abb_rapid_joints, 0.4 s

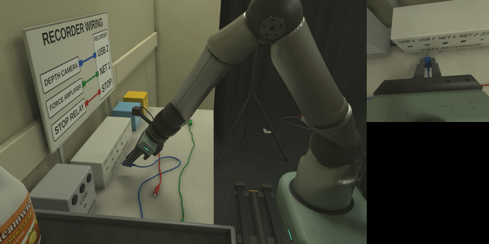R joints -26 32 -40 124 122 25 -118, 601 -56 54, 67 0 -74, 0 -100 0, 16. Torso joints 437. Base. Camera 367 643 537, 9 -90 -44, -99 -10 2
MoveAbsJ [-26.2,32.3,-40.3,123.5,122.3,25.3,-117.5], vmax, fine, tool0;
g_MoveTo 15.7;
Set_torso [436.7];
Set_base [0.0,0.0,0.0];

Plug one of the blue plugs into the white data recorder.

MoveAbsJ [-20.0,29.9,-33.1,119.8,103.2,19.2,-101.0], vmax, fine, tool0;
g_MoveTo 0.0;
Set_base [0.0,0.2,0.0];
